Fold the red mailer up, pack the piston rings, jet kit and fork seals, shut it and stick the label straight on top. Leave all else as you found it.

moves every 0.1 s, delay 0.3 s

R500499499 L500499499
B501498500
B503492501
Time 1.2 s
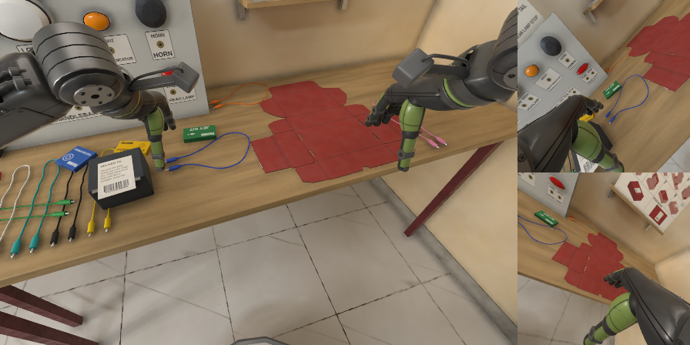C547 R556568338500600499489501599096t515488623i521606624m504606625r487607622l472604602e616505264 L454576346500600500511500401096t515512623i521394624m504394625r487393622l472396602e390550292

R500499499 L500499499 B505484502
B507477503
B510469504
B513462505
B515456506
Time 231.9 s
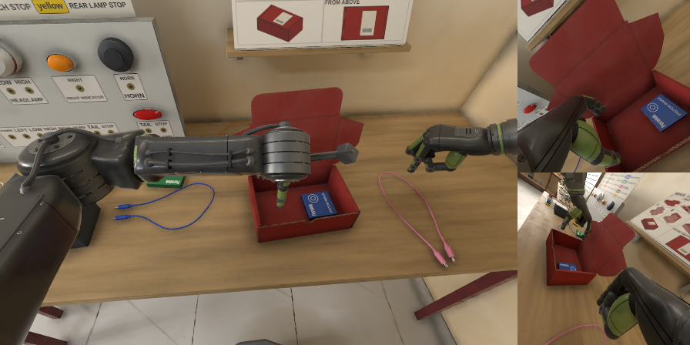C547 R588599351476596514417472549000t521544581i517547624m506543574r490540566l478539560e628575263 L507604342500600501511501401080t515500625i524405625m507406625r490459566l479461560e432560313

L448498489500502500500e450497474
L449498494499502500500
L452498501499502500500e458504468
L455499510500503500500
L459500519500503501500
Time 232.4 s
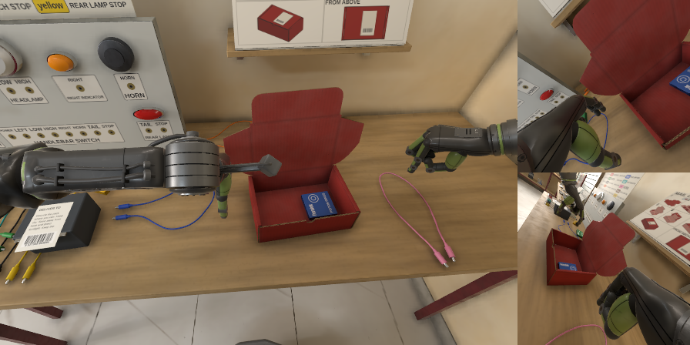C547 R589599351476596514417472549000t521544581i517547624m506543574r490540566l478539560e628575263 L478603336500600500508500400081t515501624i524405625m507406625r490459566l479461560e403558302

L462500528500503500500
L465500536500503500500
L467501540500503500500
L468501542501503500500
L467501543501503500500e500496501
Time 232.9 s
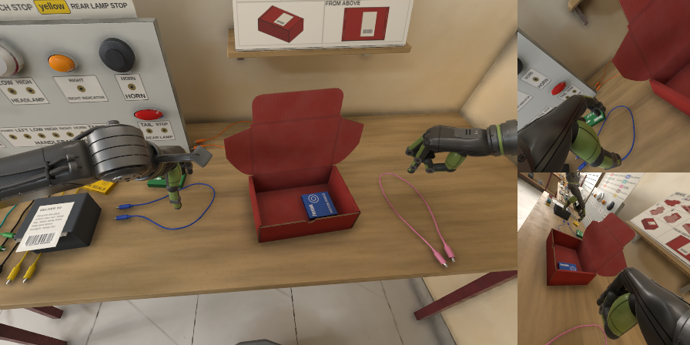C547 R589599351476596514417472549000t521544581i517547624m506543574r490540566l478539560e628575263 L455603344500600500502500400081t515501624i524405625m507406625r490459566l479461560e385559287

L467501543501503500500
L473509536501503500500
L482523524
L490526512
L496514503
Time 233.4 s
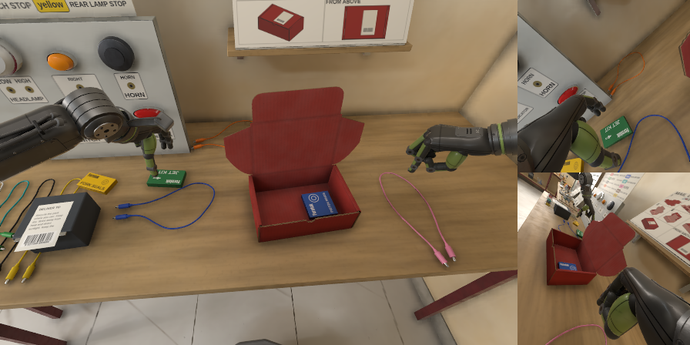C547 R589598351476596514417473549000t521544581i517547624m506543574r490540566l478539560e628574263 L437603367500600499496499400081t515501624i524405625m507406625r490459566l479461560e384557286

hold
hold
hold
hold
hold
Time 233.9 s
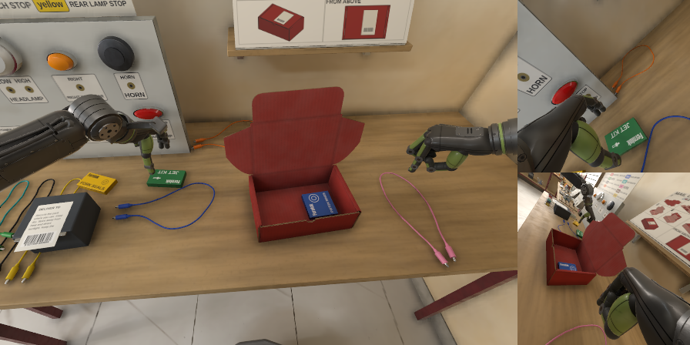C547 R589598351476596514417472549000t521544581i517547624m506543574r490540566l478539560e628574263 L432612374500600500494500400081t515501624i524405625m507406625r490459566l479461560e386561287

L501500499
hold
hold
hold
L499514499t500496501i500504501m500501500l500500499
L499529498t500491501i500506501m500504500r500500498l500500498
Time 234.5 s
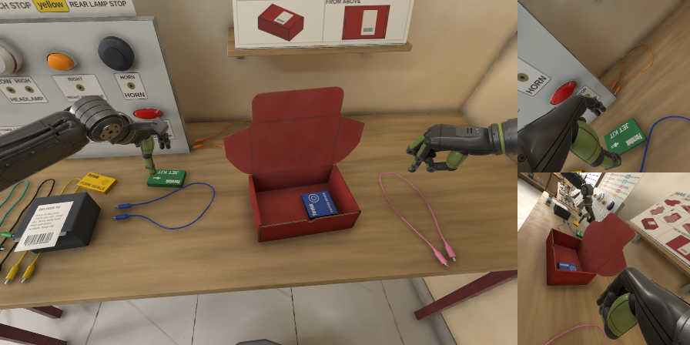C547 R589598351476596514417472549000t521544581i517547624m506543574r490540566l478539560e628574263 L432612374500600500495500400081t515501624i524405625m507406625r490459566l479461560e386562287

L499534498t500497500i500503500m500501500r500501500l500500499
L499530499t500493500i500504500m500503500r500500499l500500499
L499527499t500501500i499500500r500500501l500500501
L499522499t500493500i500504500m500506499r500500499l501500500e504507501
L499512499t500503500i500499500m500501500r500500501l501500501
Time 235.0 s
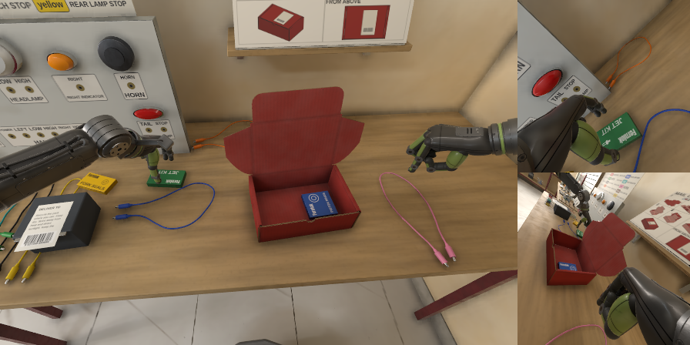C547 R589598351476596514417473549000t521544581i517547624m506543574r490540566l478539560e628574263 L432624374500600500494500400072t515496625i524410625m506408625r490460565l478461559e387566287

L499503499
L499501498i500498500
Lt500504499
Lt500503499m500499500
L499500499
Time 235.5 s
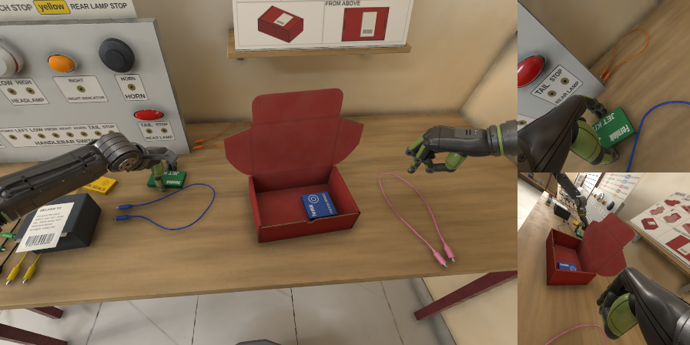C547 R589599351476596514417472549000t521544581i517547624m506543574r490540566l478539560e628575263 L432633374500600500494500400069t515494625i524410626m506411625r490460566l479461559e388570287

Lt500495500i500505500m500506500
Lt500487500i500511500m500512500
Lt500487500i500511500
Lt500493500i500506500
Lt501493500m500502500r500500499l500500499
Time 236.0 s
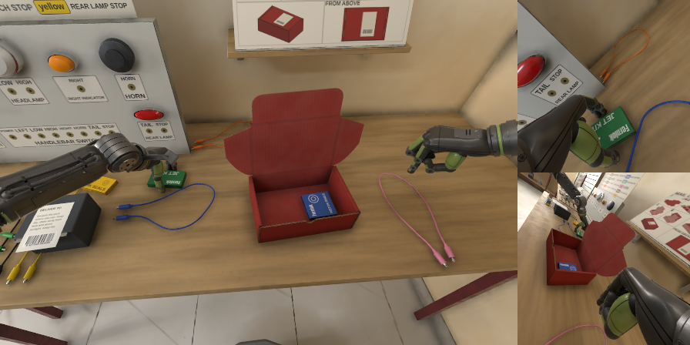C547 R589599351476596514417472549000t521544581i517547624m506543574r490540566l478539560e628575263 L432633374500600500494500400067t515495624i524413626m506412625r490460566l479461560e388571287

Lt501487499i499505499m500504499r500500497l500500497
Lt501482498i499507499m500506499
L499499499m500507498r500500497l501500497
Lt501482497i500509499m500509498r500500497l501499498
Lr500500497l501499498
Lr500500497l500500498
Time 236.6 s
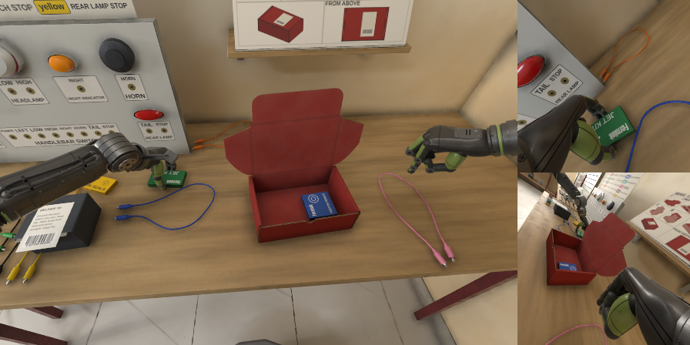C547 R589599351476596514417472549000t521544581i517547624m506543574r490540566l478539560e628575263 L432633374500600500494500400051t515487624i523421625m506421625r490460564l479461557e388570287

Lr500500497l500500498
hold
Lr500499498l500499498
hold
L499496499
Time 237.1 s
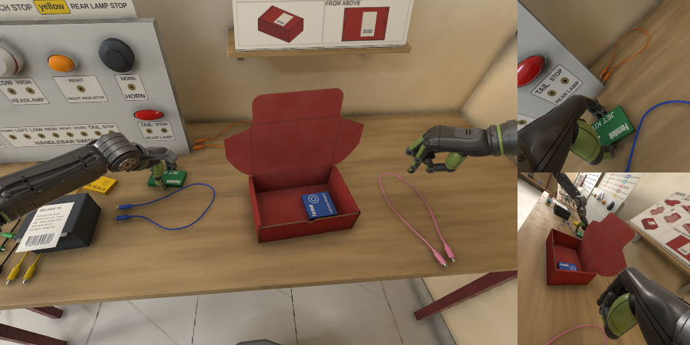C547 R589599351476596514417472549000t521544581i517547624m506543574r490540566l478539560e628575263 L432633374500600500495500400050t515486624i524421625m507421625r491460559l479460554e388570287

L499482499r499499499l500499499
L499466499
L499455498
L501452497r500499499
L508457493500499500500
L516466486500498500500e499484502
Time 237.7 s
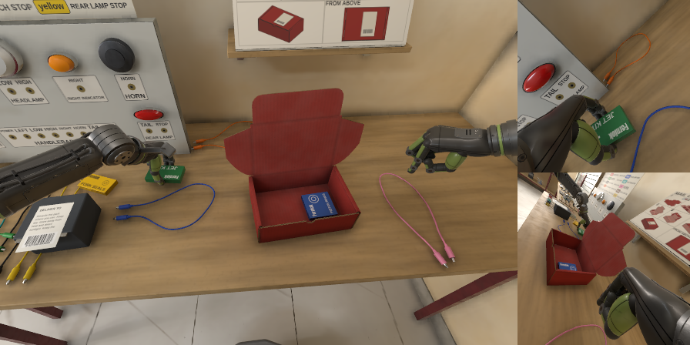C547 R589599351476596514417473549000t521544581i517547624m506543574r490540566l478539560e628575263 L432625374500600500495500400050t515486624i524421625m507421625r490459557l478459551e387568286

L527480476500497500500
L536491468499497500500
L540497465499497500500
L541498465500496500500
L542498464500496500500
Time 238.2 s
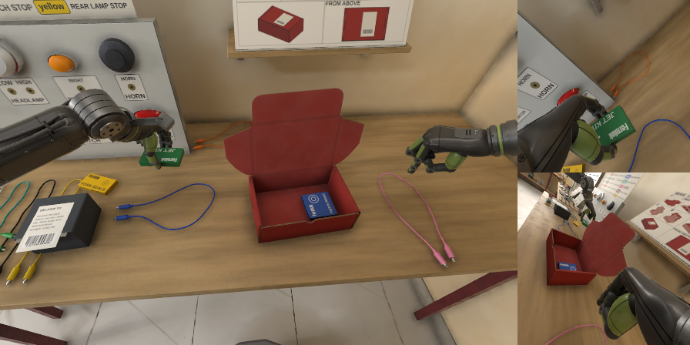C547 R589599351476596514417473549000t521544581i517547624m506543574r490540566l478539560e628575263 L439606368500600501497501400050t515486624i524421625m507421625r490458556l478458551e385560287

L541498465500497499500e520500518
L542498468499497499500e523498521
L543498472499496500500
L544499479500496500500
L546500487500497500500
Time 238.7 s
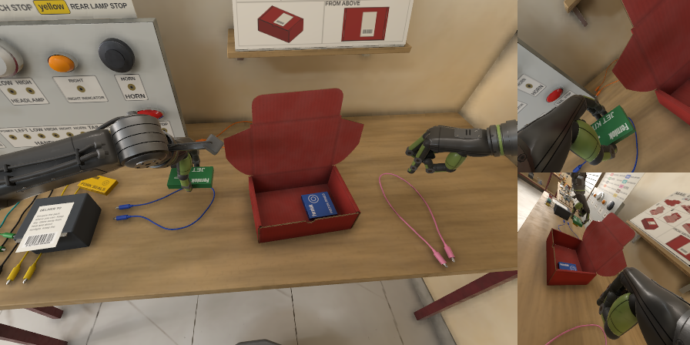C547 R589599351476596514417472549000t521544581i517547624m506543574r490540566l478539560e628575263 L462605349500600501504501400050t515486624i524421625m507421625r490458556l478458551e392561293

L548500495499497500500
L550500502499497500500
L551501507500498500500e554499518
L550502510500498500500e552499513
L544507510500497499500e547503508
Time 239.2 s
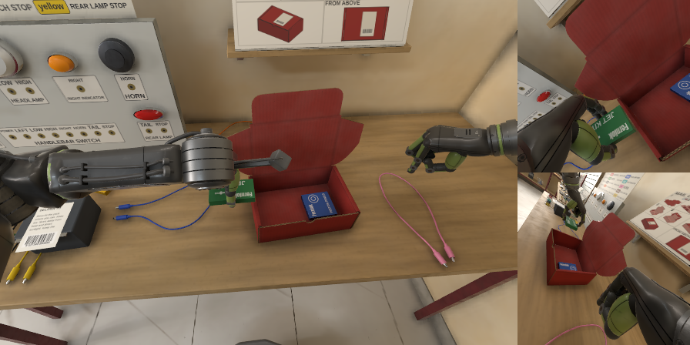C547 R589599351476596514417473549000t521544581i517547624m506543574r490540566l478539560e628575263 L487605340500600500511500401050t515486624i524421625m507421625r490458556l478458551e413562307

L536514508e540506504
L524523505501499500500
L514531502
L506537500
L500538500
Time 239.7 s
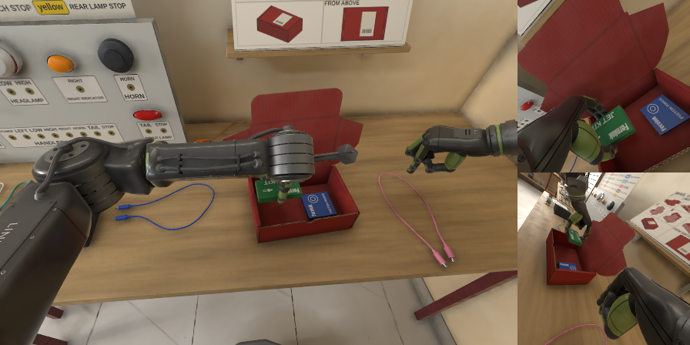C547 R588599351476596514417472549000t521544581i517547624m506543574r490540566l478539560e627575263 L512609345500600499516499401050t515486624i524421625m507421625r490458556l478458551e439564313

L499533500
L499524499e502522493
L499512498e501517494
hold
L499499499
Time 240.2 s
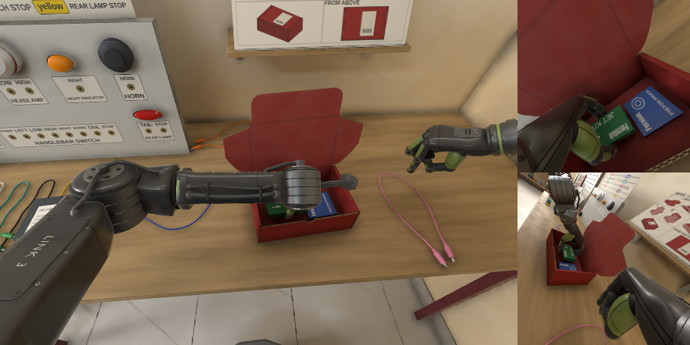C547 R588599351476596514417473549000t521544581i517547624m506543574r490540566l478539560e628575263 L516628346499600500516500401050t515486624i524421625m507421625r490458556l478458551e444574311

hold
Lt501487499i499507500m499507499
Lt500496500i500502500m500502500
L500498499t500501500i500499500m500499500
Lt500503500i500497500m500497500
Lt500504500i500495500m500495500
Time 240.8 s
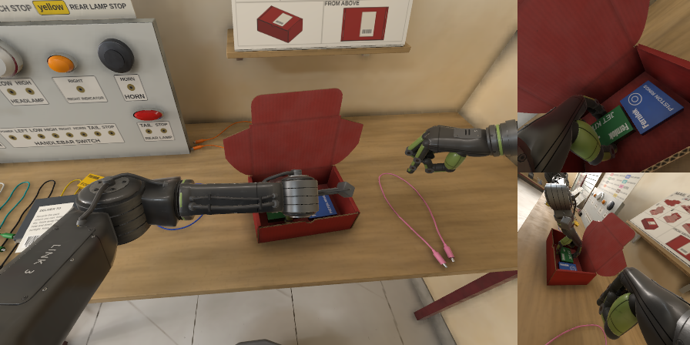C547 R588599351476596514417472549000t521544581i517547624m506543574r490540566l478539560e628575263 L516632346500600500516500401050t515486624i524421626m506421625r490458556l478458551e444579310

Lt500508500i500492500m500491500r500500503l500501501
Lt500506500i500494500m500494500r500501504l500502505
Lr500502507l500501504
L499497499l500501503
L499489499r500501505l500500502
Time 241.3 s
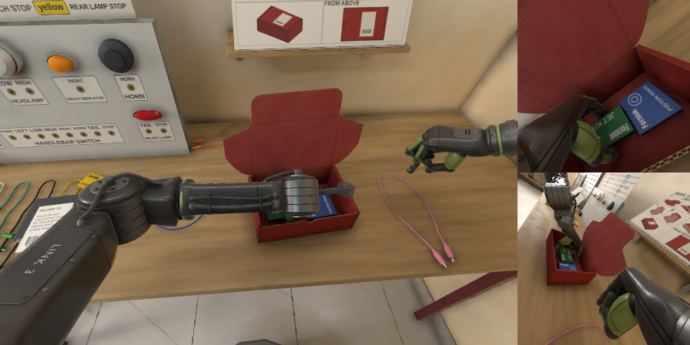C547 R588599351476596514417472549000t521544581i517547624m506543574r490540566l478539560e628575263 L517632346500600500516500401065t515493624i524414626m507413625r490458558l478459552e444578310

L499479499i500499500m500499500r500500502
L498468499r500500502l501500502
L497460499
L492461497l500500502e494478506
L485465495500501500500t500503500i500497500m500497500
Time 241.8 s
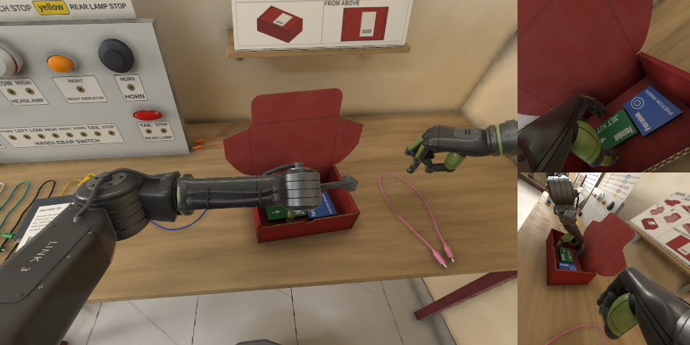C547 R588599351476596514417472549000t521544581i517547624m506543574r490540566l478539560e628575263 L516625346500600500516500401069t515495624i524412626m507411625r490460565l478460557e444577310

L475473493500503500500l500500501
L466480491500505500500
L457488488500505500500l501501501
L451492487500506500500
L448495486499507500500e446496483
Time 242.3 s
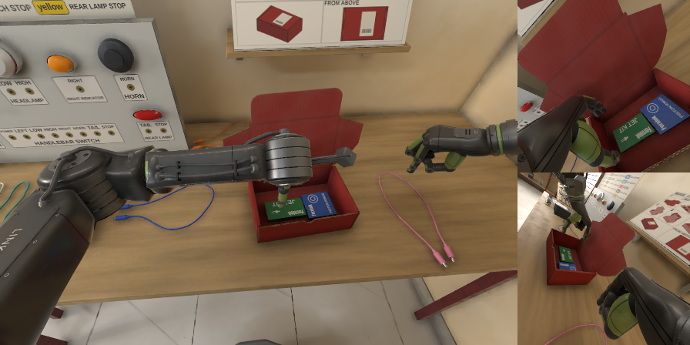C547 R588599351476596514417472549000t521544581i517547624m506543574r490540566l478539560e627575263 L508607344500600500513500401074t515497624i524409626m507409625r490460566l478460559e437567312

L447496486499507500500e444495477
L447496487500506500500e447495472
L448496489500506500500
L448497494500506500500
L449498499500506500500
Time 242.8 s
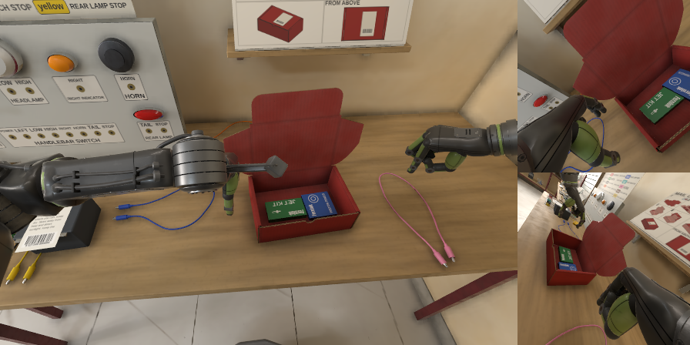C547 R589599351476596514417472549000t521544581i517547624m506543574r490540566l478539560e628575263 L482604337500600500501500400075t515498624i524409626m507408625r490460566l479461560e409566304

L449499506499505501500
L450499512499505501500
L450500517500504500500e474490464
L450500520500504500500
L450500522500504500500
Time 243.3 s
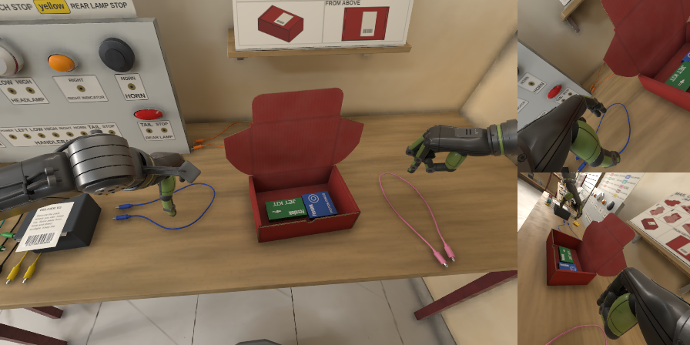C547 R589599351476596514417472549000t521544581i517547624m506543574r490540566l478539560e628575263 L454603337500600500490500400075t515498624i524408626m507408625r490460566l479461560e383563283

L451500522501504500500
L451500522501504500500
L450500522500504500500
L451501522500504500500
L451501522501504500500
